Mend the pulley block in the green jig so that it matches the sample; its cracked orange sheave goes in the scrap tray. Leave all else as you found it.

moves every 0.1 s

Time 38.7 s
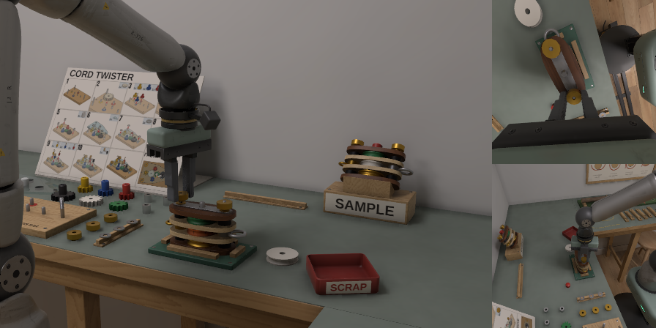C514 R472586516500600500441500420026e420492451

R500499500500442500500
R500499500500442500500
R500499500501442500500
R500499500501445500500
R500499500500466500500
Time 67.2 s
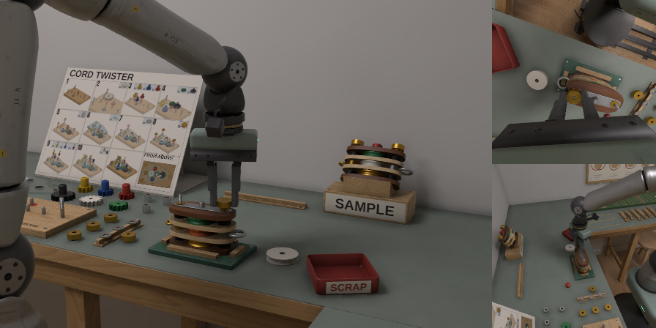C514 R492586507500600500400500493026e426493455

R500500500500441500500
R500500500500441500500
R500500500500442499500
R500500500500442499500
R500500500500445500500
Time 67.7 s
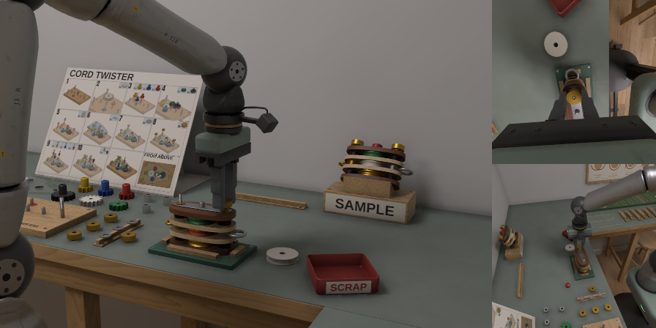C514 R491586507500600500462500408026e426493454

R500500500500466500500
hold
hold
R500500500500500500500
R500500500500500500510
R500500500500500500509
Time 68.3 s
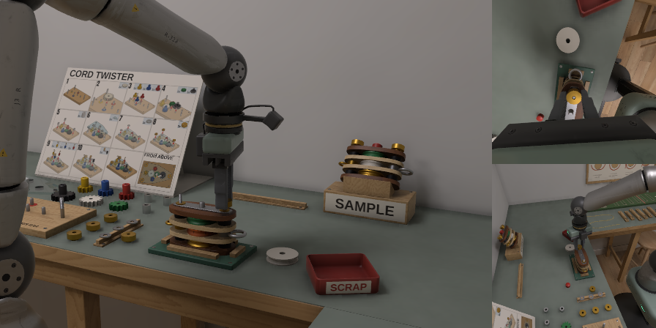C514 R491586507500600500481500402034e426493454

hold
hold
R500500500500504500500
R500500500500524500500
R500500500500545500500
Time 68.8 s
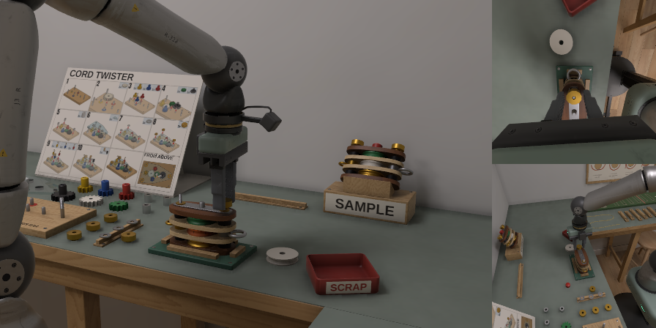C514 R492586507500600500457500410035e426493454

R500500500500554500500
R500500500500555500500
R500500500500555500500
R500500500500556500500
R500500500500556500500
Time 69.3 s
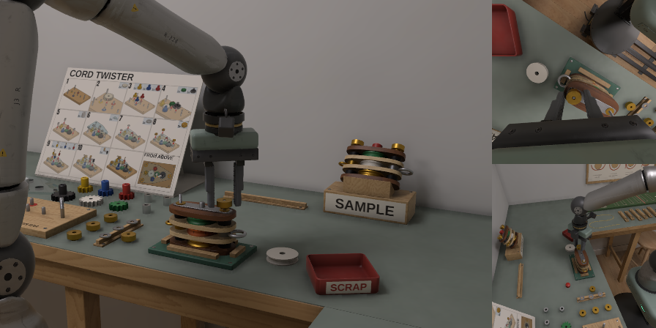C514 R491586507500600500400500494035e426493454

R500500500500556500500
R500500500500556500500
R500500500500556500500
R500500500500556501500
R500500500501556501500
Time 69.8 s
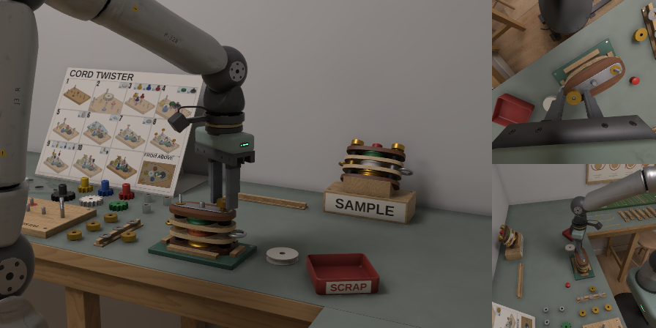C514 R492586507500600500447500585035e426493455

R500500500500556500500
R500500500500556500500
R500500500500556500500
R500500500500555500500
R500500500500555500500
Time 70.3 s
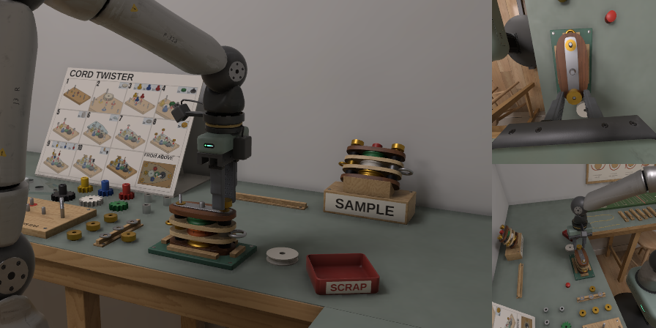C514 R492586507500600500549500587035e426493455

R500500500500556500500
R500500500500556500500
R500500500500556500500
R500500500500556500500
R500500500500552500500
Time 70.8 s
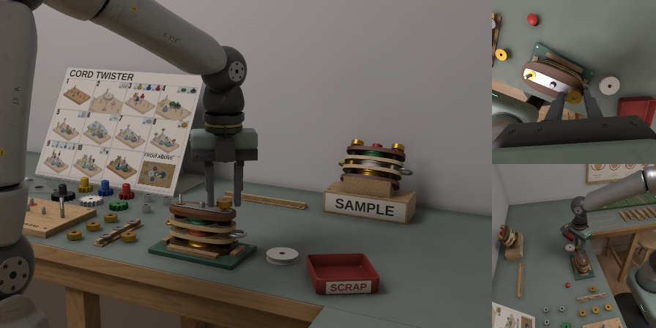C514 R491586507500600500600500500035e426493455

R500500500500532500500
R500500500500511500500
hold
hold
R500500500500500500465
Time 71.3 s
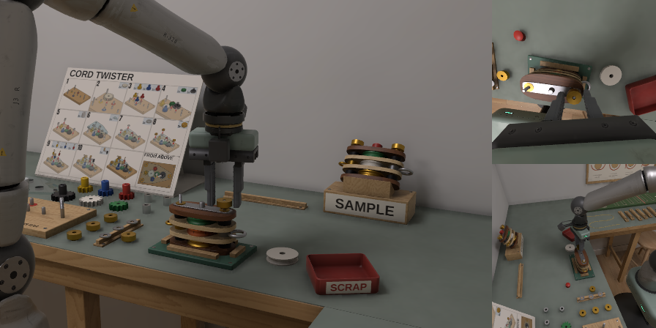C514 R492586507500600500598500481033e426493455

hold
hold
hold
R500500500500496500500
R500500500500475500500
R500500500500453500500
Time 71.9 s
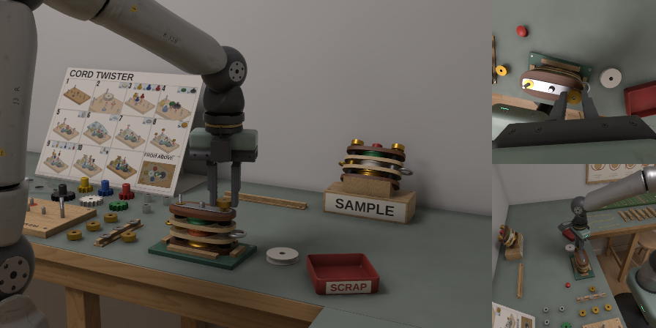C514 R492586507500600500600500497026e426493455

R500500500500443500500
R500500500500442500500
R500500500500442500500
R500500500500442500500
R500500500500442500500
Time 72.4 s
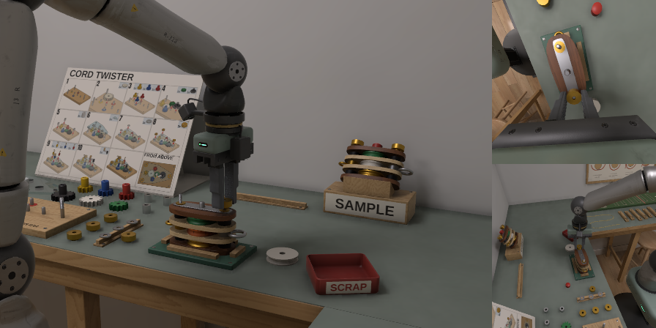C514 R492586507500600500548500588026e426493455

R500500500500442500500
R500500500500442500500
R500500500500441500500
R500500500500441500500
R500500500500442500500
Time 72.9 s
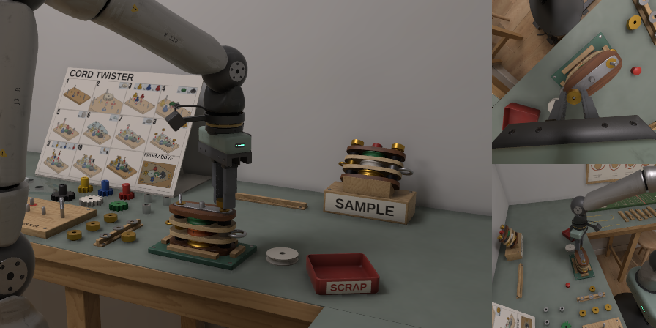C514 R492586507500600500442500582026e426493455

R500500500500442500500
R500500500500441500500
R500500500500441500500
R500500500500442500500
R500500500500442500500
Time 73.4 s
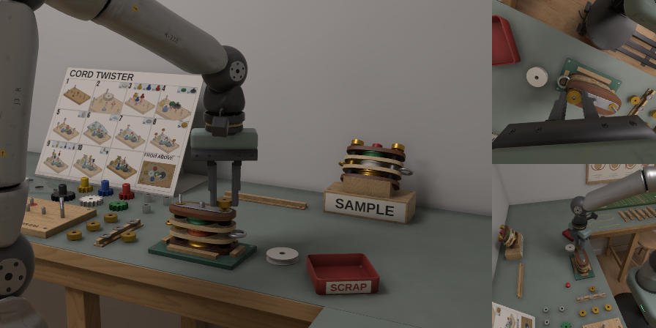C514 R492586507500600500401500484026e426493455

R500500500500441500500
R500500500501441500500
R500500500501442500500
R500500500500442499500
R500500500500442499500
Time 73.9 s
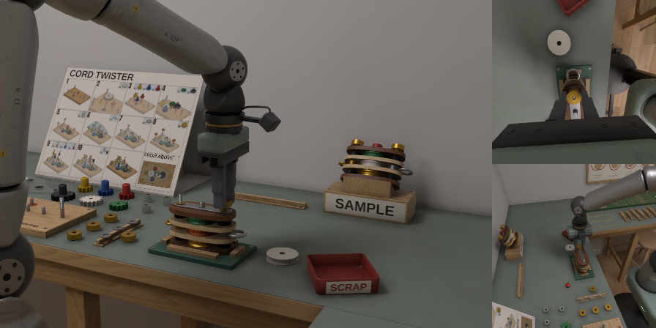C514 R491586507500600500471500404026e426493454

R500500500500442500500
R500500500500445500500
R500500500501466500500
R500500500500489500500
R500500500500498500500
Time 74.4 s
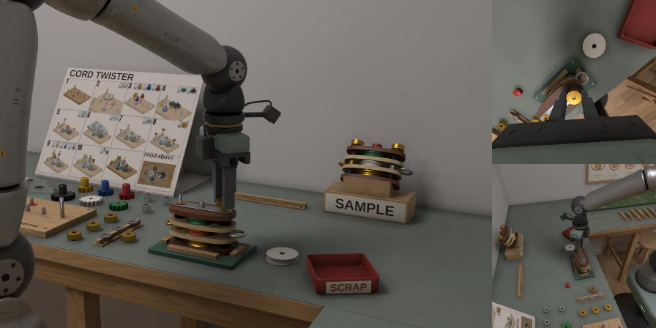C514 R492586507500600500544500410026e426493454

hold
hold
R500497500
R500495500
R500496500
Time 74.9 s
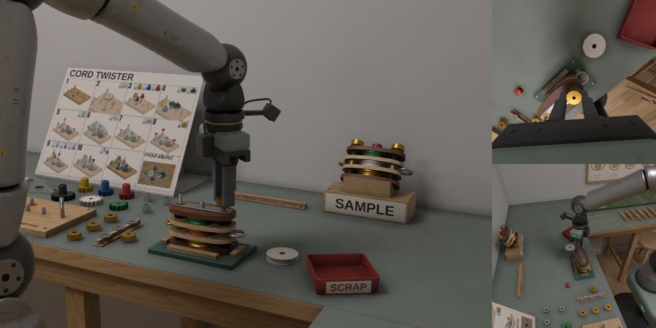C514 R491585507500600500544500410026e426493454

R500498500
hold
hold
hold
R500494500
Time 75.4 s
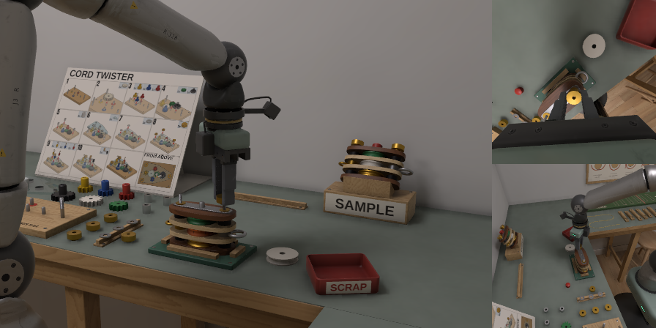C514 R491584507500600500544500410026e426492454

R502489500500501500500
R509488504500502500500
R519491510500504500500
R532495518500508500500
R543499523500511500500
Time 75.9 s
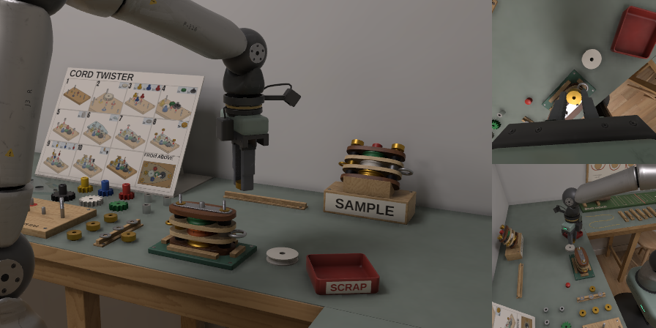C514 R502579513500600500535500406026e431494458

R548503526500512500500e541515528
R546509525500512500500
R536525519500514500500
R522542513500514499500
R510550506501513499500
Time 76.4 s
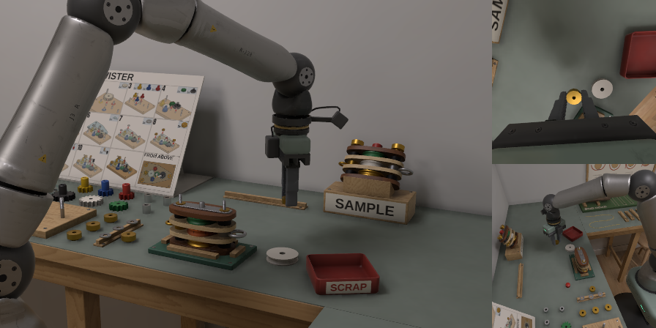C514 R521593523500600500511500401026e451503473

R502551501501511500500
R499540499500508500500
R499527500500504499500
R500513500500502499500
hold
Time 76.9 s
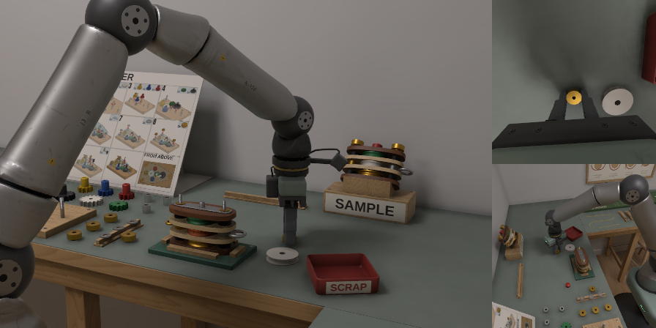C514 R521609523500600500500500400026e456507477

R500500500
hold
R500500500500500500510
hold
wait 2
R500498500
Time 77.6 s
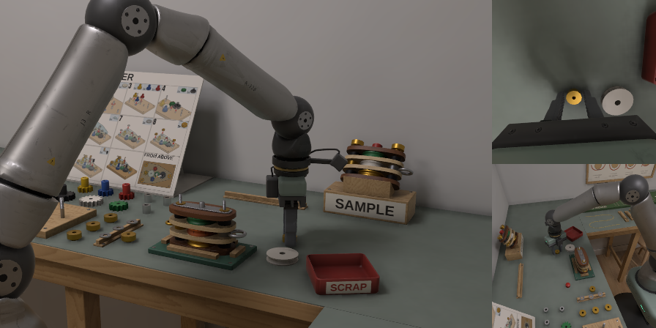C514 R521609523500600500500500400036e456507477

R500486500
R500470500500502500536
R500454500500506500500
R498444499500510500500
R486445496500513500500
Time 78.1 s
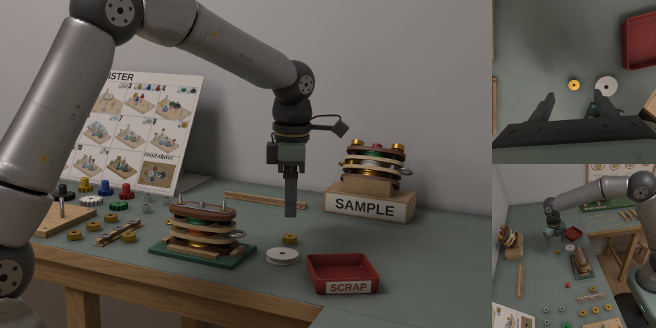C514 R521590523500600500491500400072e450503473

R471453492500515501500
R455473488500514501500
R445491484500512500500
R440498483500512500500
R443500484499511501500
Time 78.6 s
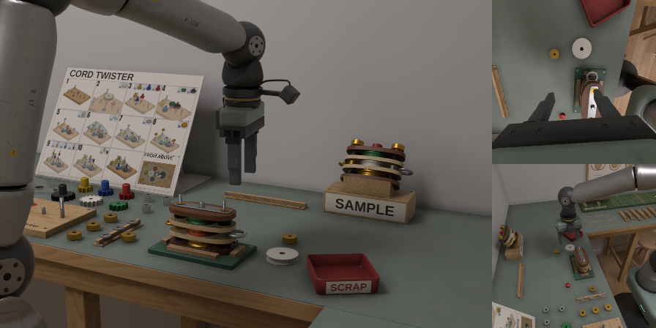C514 R496576516501600501466501406072e430494458

R456501487499508501500
R472500492500505500500
R485500496500503500500
R493501498
hold
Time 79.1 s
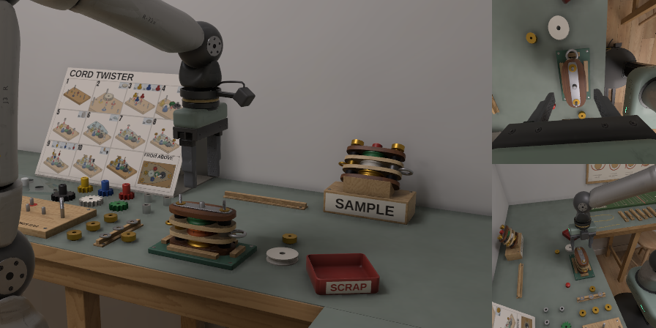C514 R482576511501600500457501410072e420492450

R499500500
hold
hold
hold
R500510500
R500520500
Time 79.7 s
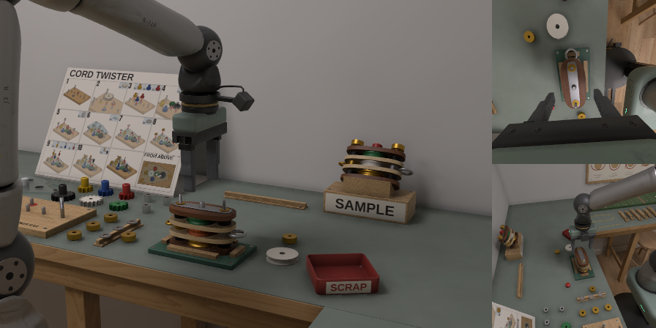C514 R481580511500600500457500410072e421492450

R500526500
R500528500
R500527500
R500524500
R500518500
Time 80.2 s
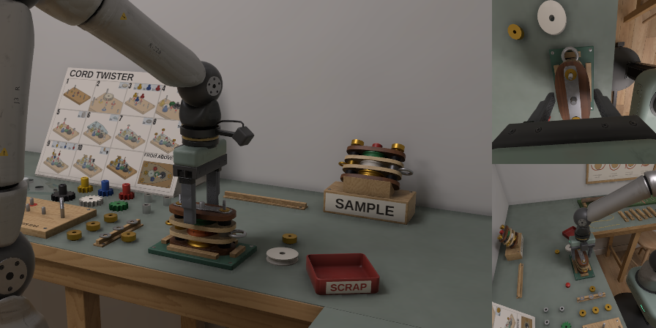C514 R481594511500600500457500409072e424492454

R500512500
R500505500
R500501500
hold
hold
R500500500500500500460
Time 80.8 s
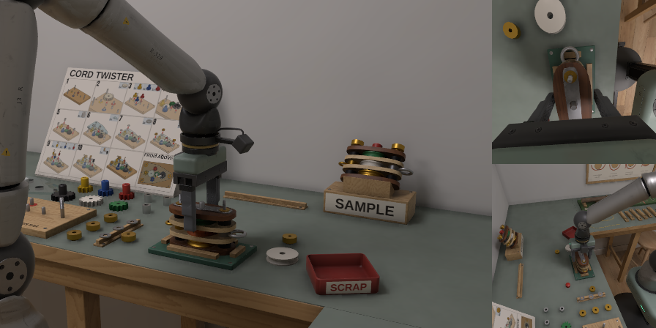C514 R481596511500600500457500409072e425493456

R500500500500500500460
R500500500500500500460
R500500500500500500490
R500499500500500500490
R500493500500500500490
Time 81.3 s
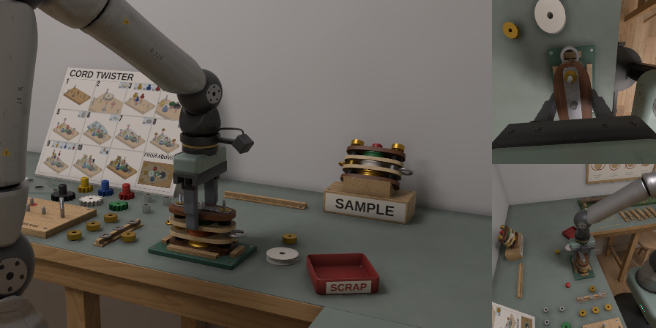C514 R481595511500600500457500409057e425493455

R501485500
R500482500
R500481500
R500481500
R500482500
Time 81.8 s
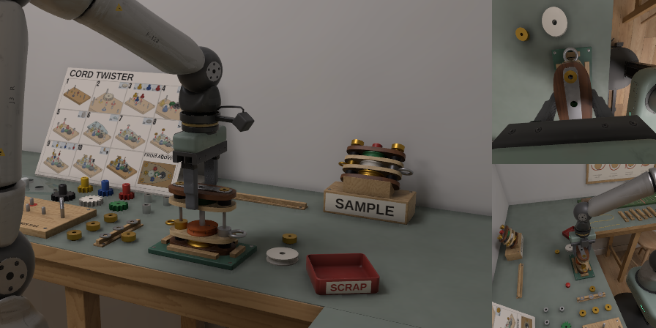C514 R481586511500600500457500410057e423492452

R500483500
R500485500
R500490500
hold
hold
hold
